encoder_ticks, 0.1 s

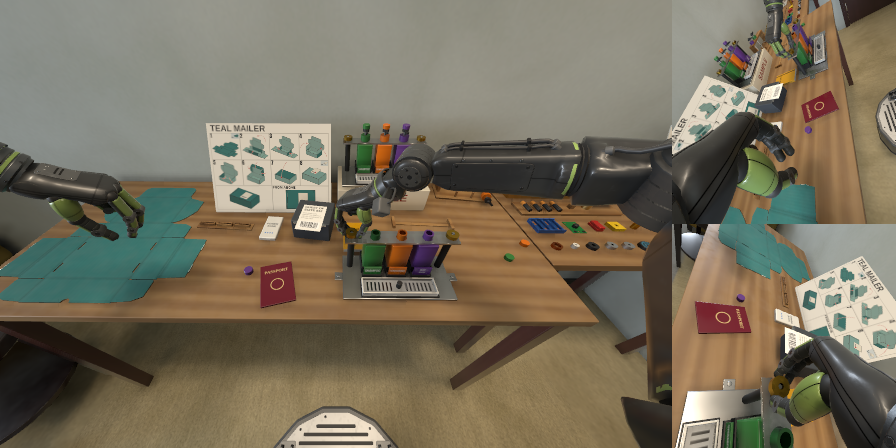R joints 110 33 -113 100 104 -39 2, 496 -37 142, 0 0 -100, 50 87 0, 20, tips 14 28 124, 24 63 125, 6 62 125, -10 43 56, -22 41 51. L joints 97 84 -75 95 121 -86 -46, 399 399 237, 0 -1 -100, -47 88 -1, 14, tips 15 -32 124, 23 -61 126, 7 -61 125, -10 -40 66, -21 -39 59. Torso joints 357. Base. Head 0 43. Camera 105 2 531, 73 0 -68, 0 -100 0
3303,2428,762,3185,3230,1604,2068,20,14,28,124,24,63,125,6,62,125,-10,43,56,-22,41,51,3149,3007,1193,3132,3420,1070,1525,14,15,-32,124,23,-61,126,7,-61,125,-10,-40,66,-21,-39,59,357,0,0,2048,2048,2536

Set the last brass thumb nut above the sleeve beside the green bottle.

3379,2399,676,3251,3044,1635,2444,5,18,55,114,21,47,119,6,49,120,-10,43,55,-21,41,51,3149,3007,1193,3133,3420,1071,1526,14,15,-32,124,23,-62,125,6,-61,124,-10,-40,66,-21,-39,59,357,0,0,2048,2049,2536
